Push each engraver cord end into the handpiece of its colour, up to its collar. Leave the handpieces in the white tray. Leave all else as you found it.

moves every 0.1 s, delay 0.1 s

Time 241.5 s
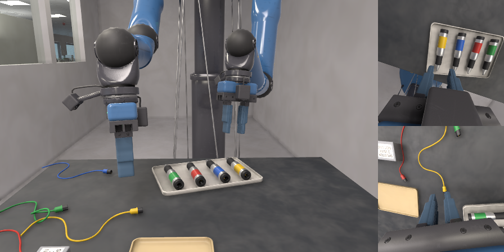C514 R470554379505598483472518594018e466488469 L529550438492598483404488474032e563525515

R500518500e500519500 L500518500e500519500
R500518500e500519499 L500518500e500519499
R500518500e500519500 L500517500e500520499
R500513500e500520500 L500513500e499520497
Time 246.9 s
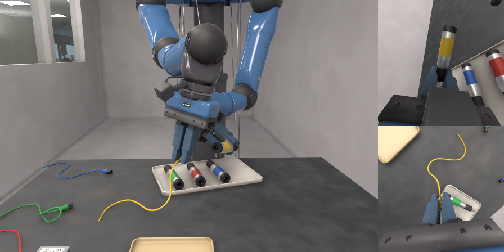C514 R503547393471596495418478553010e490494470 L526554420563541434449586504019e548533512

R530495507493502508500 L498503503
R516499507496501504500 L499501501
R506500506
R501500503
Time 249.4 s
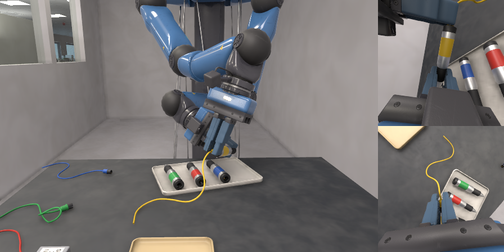C514 R512548400465593489420476555010e497501477 L526555421564541435449586504019e549534513

R500500500501500500500 L500499500500500500500
R499500499 L499499499
hold
hold
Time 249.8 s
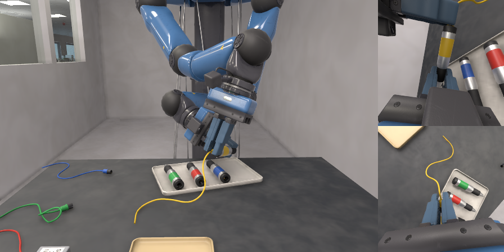C514 R512548400465593490420476555010e497500477 L526555421564541435449586504019e548533513

hold
hold
R500500500502500500500
R499500499
hold
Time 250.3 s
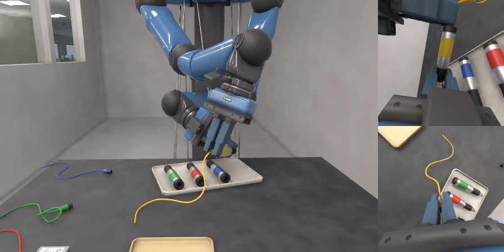C514 R512548400465593492420475554010e498499476 L526555421564541435449586505019e548533513

hold
hold
R500499500499500500514
hold
hold
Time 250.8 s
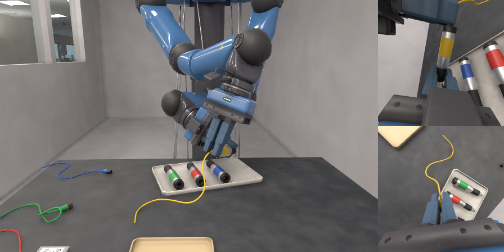C514 R512548399465593491420475555010e497499476 L526554421564541435449586504019e548533513

hold
hold
hold
R500499500
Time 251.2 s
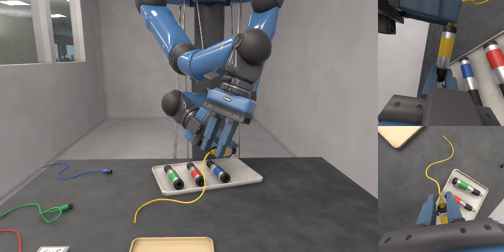C514 R512548399465593491420475555024e497499476 L526555421564541435449586504019e548533513

R499495500
R497490500500500499500
R486489497500502497500
R473491494499503496500
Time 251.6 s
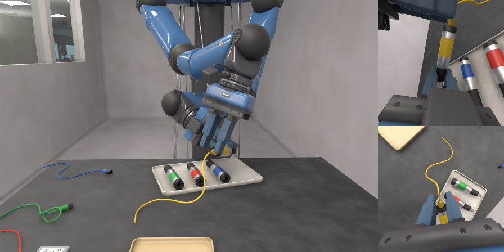C514 R508544398467594491420478556024e496500476 L526555421564541435449586504019e548533513

R464494492499503494500
R460498491499504493500
R459501490499504493500
R459503491499504493500 L500500501500500501500
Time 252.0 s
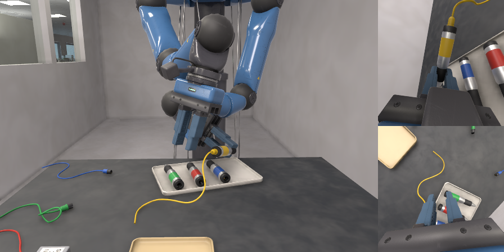C514 R493543394476597491421486560024e485503475 L526555421564541435449586504019e548533513

R459503491499505492500 L501504505500499506500
R460502490499505492500 L501509510501498513500
R460502490499504493500 L500511513503496521500
R459503491499504493500 L499511514505494527500
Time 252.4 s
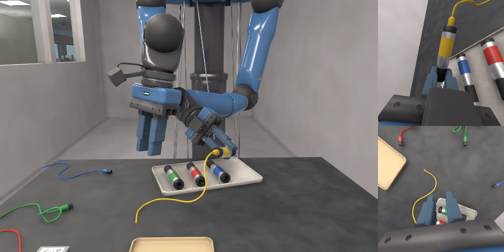C514 R475545390487599491425496566024e473504473 L526558425556554438433574504019e552535515

R459503491499504493500 L498509513506492530500
R459502490499504494500 L498508513507490530500
R459501490500504494500 L499505512509489528500
R458501490500503494500 L499504512510488527500
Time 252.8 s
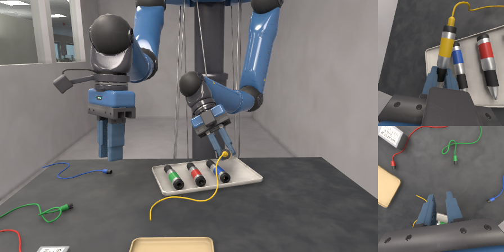C514 R457546386496600491429503570024e462501470 L525562430534581452407538499019e557536516

R457501490499502496500 L500503511511487526500
R458500490499502498500 L501502511512487526500
R465499492500501499500 L502503511514486525500
R474498494 L504505510514486522500
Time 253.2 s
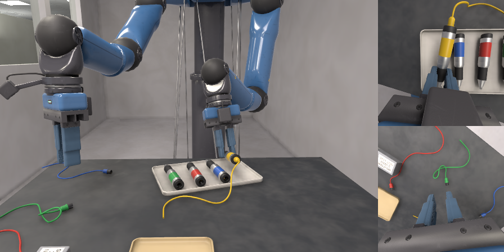C514 R439546382501600491431507572024e451493466 L526563435506596473402501482019e561536515

R486499497 L504509507511490516500
L504513506507494509500
L502512504503497504500
L501507501
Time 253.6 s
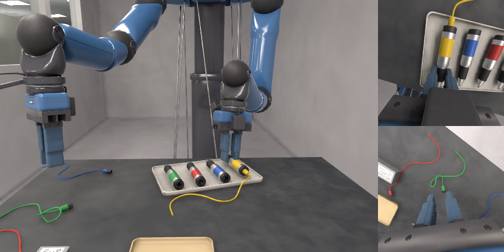C514 R435546381500600491431507572024e450491465 L527568438492598485405488471019e563537515

L500503500
hold
hold
hold
L500499500500500500513
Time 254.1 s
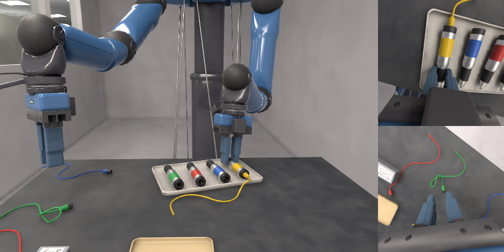C514 R435546381500600491431507572024e450491465 L527569438492598485405487471019e563537516

hold
hold
hold
hold
hold
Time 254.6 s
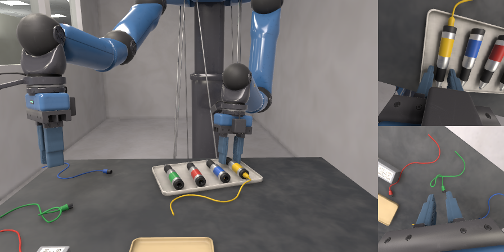C514 R435546381500600491431507572024e450491465 L527569438492598485405487471032e563537516

R500502500 L500496501
R500507500500499500500 L498489501
R500507500 L488480497
R500503500 L473472492500499500500
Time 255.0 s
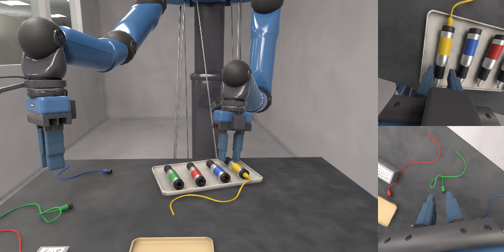C514 R435548381500600491430507571024e450491465 L525564437492598484405487471032e562536513

L460469487500498499500
L451473483499498499500
L446476482
L445477483500499500500
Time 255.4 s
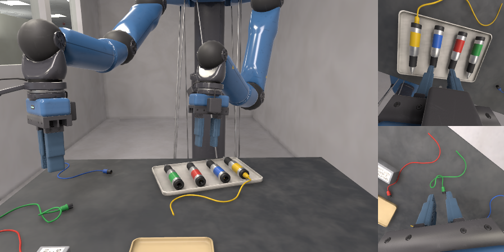C514 R435549381500600491430507571024e450491465 L502551430493598483406488468032e549529500

L452479486
L462482489499499501500
L476487493
L490494497
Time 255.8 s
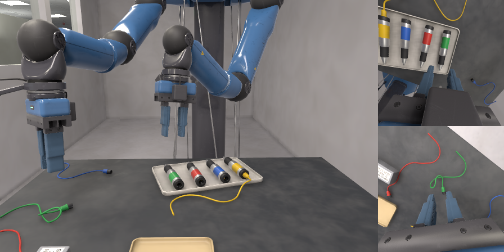C514 R435549381500600491430507571024e450491465 L488545425494598483406488467032e537521491

hold
L501500501500500500500
R500500500
hold
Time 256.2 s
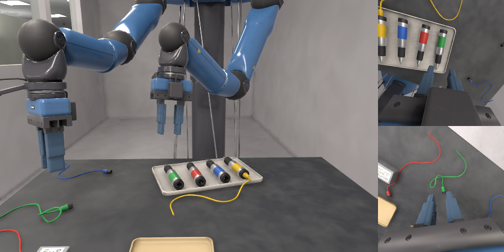C514 R435549381500600491430507571024e450490465 L487544425493598483406488467032e537521491

hold
R500502500 L500502500
R500508501e500510501 L500509500e500509500
R500516501e500519501 L500517500e500518500
R500523500e500522500 L500523500e500522501
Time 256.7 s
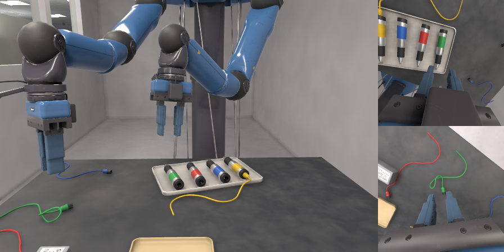C514 R435551381500600491430507571024e450495465 L487547425493598483406488467032e537525491

R500525499e500520500 L500524500e501522501
R500524500e500521500 L500524500e501522501
R500518500e500522500 L500519500e500521500
R500510501e500519500 L500511501e499516498
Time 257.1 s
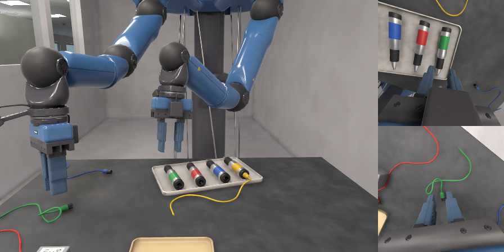C514 R435562381500600491430507571024e450504465 L487558425493598483406488467032e537534491

hold
R500500500 L500499500
hold
hold
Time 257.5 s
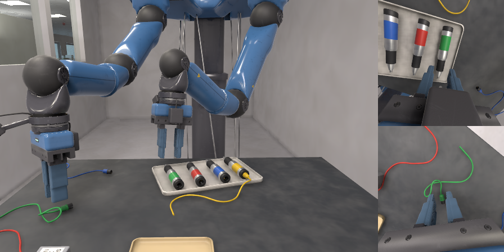C514 R435564381500600491430507571024e450506465 L487559425493598483406488467032e537536491

hold
R500507500 L500509499
R500513500500501500500 L499518498
R500514499 L499519497
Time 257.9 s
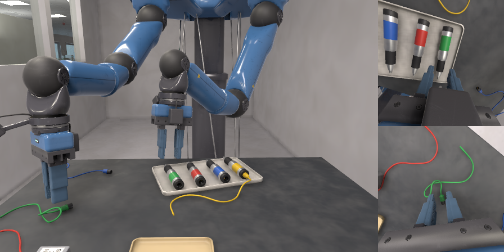C514 R435566381500600491430507572024e450505464 L487562425493598483406488467032e538537492

R501511499 L499515497
R501508499 L499511498
R500505500 L500507499
L500503500
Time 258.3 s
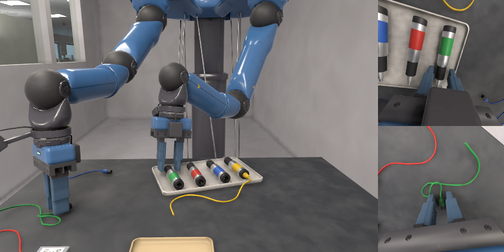C514 R435571380500600491431507572024e450504464 L487569424493598483406488467032e538537492

hold
hold
hold
hold
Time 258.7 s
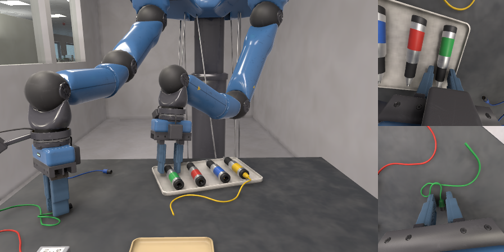C514 R435571380500600491431507572024e449504464 L487569424493598483406488467032e538537492

R500500500500500500476 L500499500500500500468
hold
hold
hold
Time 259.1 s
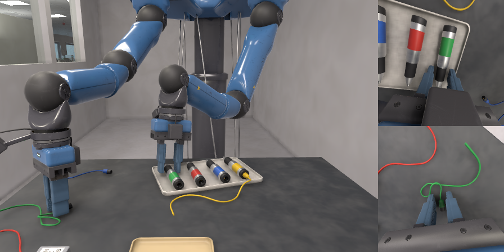C514 R435571380500600491431507572014e449504464 L487569424493598483406488467032e538537492

hold
hold
hold
hold
R502497500 L500497502499502500500
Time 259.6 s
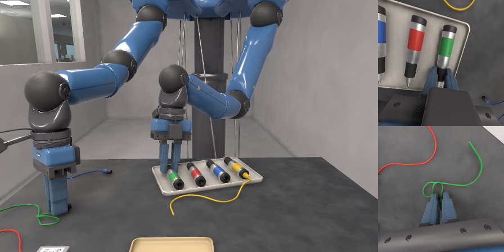C514 R435571380500600491431507572012e449504464 L487569424493598483406488467019e538537492

R505491500 L500491504499506501500
R516487500501498498500 L497483508497513502500
R532484499501496495500 L492475515494522504500
R545484498502494491500 L485475513491530505500
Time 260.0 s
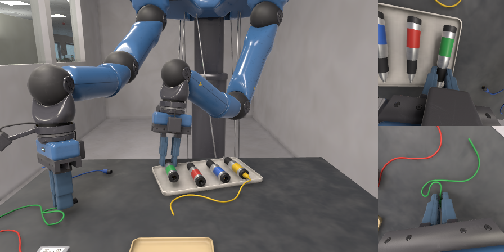C514 R445565379506600492429510569010e452505464 L484561428484596479402482494019e539539495

R551488500502492489500 L480481502488535505500
R551489502502491487500 L478489486487535504500
R548490505503489484500 L477495470487532504500
R540486509502487481500 L478499458487527503500
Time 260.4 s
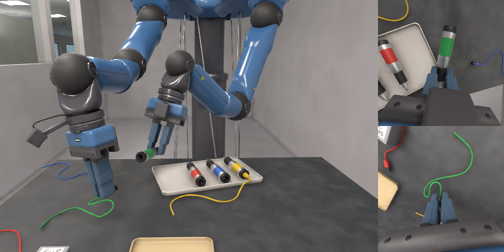C514 R465561381524597497423521560010e457502462 L475557422468591474411480541019e539538493

R529481516501487478500 L479500453487523503500
R521479519501488480500 L480499457489518503500
R516480517500491485500 L482496466492512502500
R511485512500494491500 L488495478494507501500
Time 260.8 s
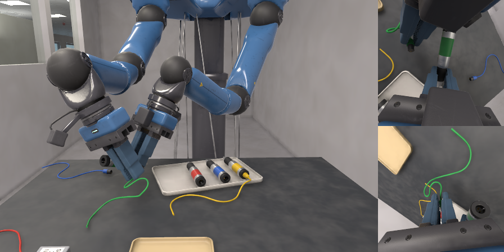C514 R476552388550586505422543546010e455506464 L466556403457586471428486568019e536530483

R505493506 L495497491
hold
R500500500500500499500
hold
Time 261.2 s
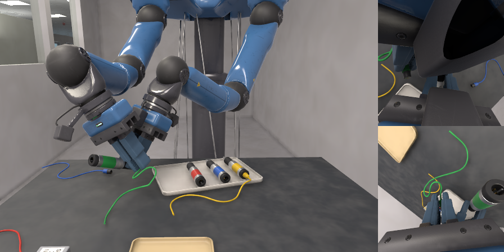C514 R477551389552585506423545545010e455507464 L465556402456585470428487569019e535529482

hold
R500499500
hold
hold
hold
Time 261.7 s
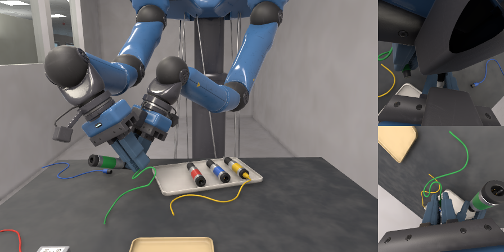C514 R477551388552585506423545545010e455507464 L465556402456585470428487569019e535529482

L510496512
L517492525502497502500
L514490537509488508500
L507488546516479513500
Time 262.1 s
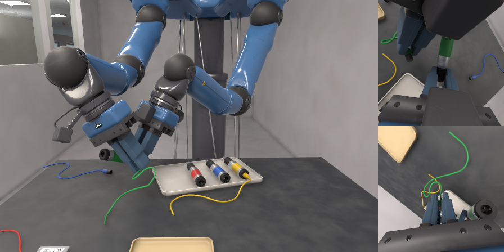C514 R477551388552585506423545545010e455507464 L470553411454584471424480562019e539535488

L501485547522474516500
R500499501500502500500 L496481542525472517500
R500497502501509497500 L493476535528471517500
R500495503502517494500 L492472528530470517500
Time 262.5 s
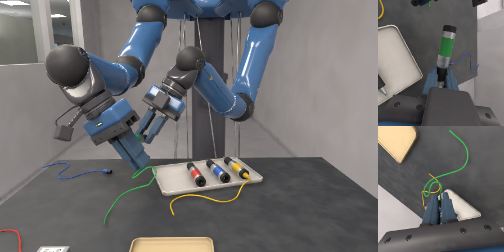C514 R477550389554584503426546550010e455510466 L469545429444580480417446513019e543541495

R500495502504526490500 L493467518532470516500
R501495501505533486500 L494464509533470515500
R502496502506535482500 L495462500534471514500
R503496503507533480500 L497463491534473513500
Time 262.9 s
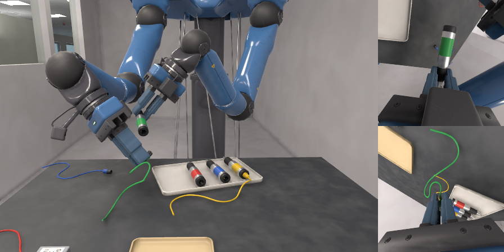C514 R477548390566573481466552579010e452524477 L467530434433574490440439449019e541537490

R504496504508532478500 L500465483534474511500
R505496507509531476500 L503467476534475510500
R507495510510528473500 L505470470534477509500
R508494511510526471500 L506474465534478508500
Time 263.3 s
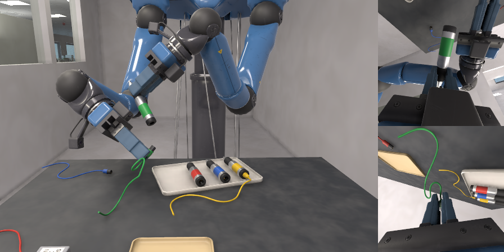C514 R479546393574552457523541588010e453538493 L467516424424565500474471408019e541529478

R509492513510524470500 L507478461533480506500
R510491516510523469500 L508481459531482505500
R511489518510520467500 L508485464522487503500
R511487519509518465500 L507488472512493502500
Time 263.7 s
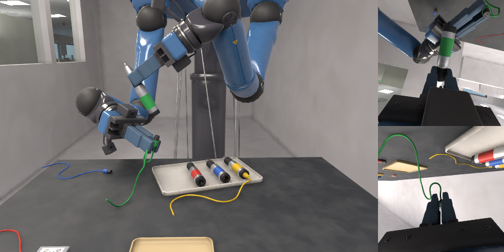C514 R484541400573522435567501575010e457548512 L471507405418557508501516401019e544517465

R511484520509515464500 L504493484
R509482519508513464500 L502498495500499500500
R506483514506509470500 L500500501
R502487508504506477500
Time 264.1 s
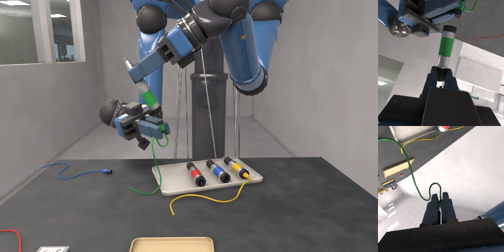C514 R487534407565496424569459560010e462553528 L472506403418557508503517402019e544514462

R500491503502503487500
R499495500
R499497499
hold
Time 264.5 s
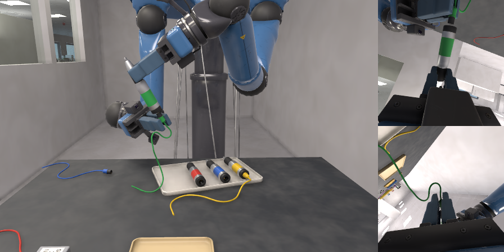C514 R486532407563492423566453559010e462553530 L471507403418557508503517402019e544514463

hold
hold
hold
R499499500
R498497499
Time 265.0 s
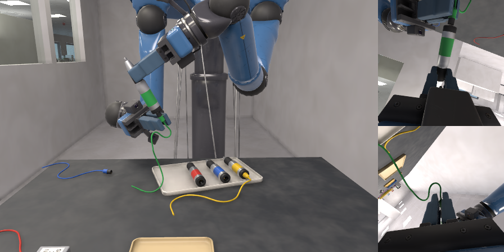C514 R486532407563492423566454559010e462553530 L471507403418557508503517402019e544514463

R498495499499500501500
R498495500
R497494500
R497493499
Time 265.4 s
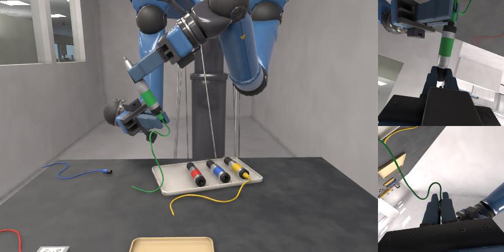C514 R485530407563493423567455559010e462553529 L471506403418556508503517401019e544514463

R497493499
R496493499 L501501500501500499500
R496492498 L501502501
R496491498
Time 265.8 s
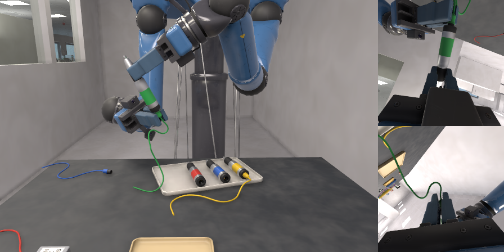C514 R484529407564493423567455559010e461553528 L471505403417556507503517401019e544513462

R495490498
R495489498
R495490498
R495489498
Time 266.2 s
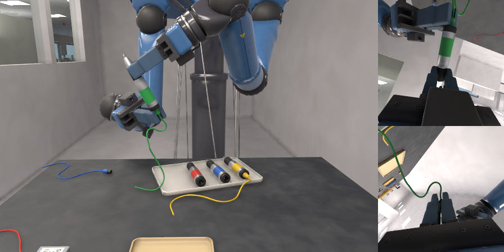C514 R483528406564494423567455559010e461552527 L471504403417555507503517401019e544513462

R495488498
R501500500499501499500 L500500500500500500500
hold
hold
